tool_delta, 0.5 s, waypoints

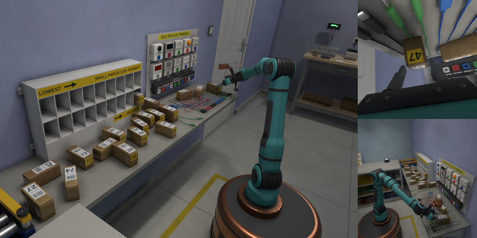R 389 646 1907, -60 60 53, -66 0 -75, 61. Base. Camera 728, 4 46 89, 100 -9 0

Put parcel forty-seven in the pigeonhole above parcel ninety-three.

R520500521500500500496 B500500500
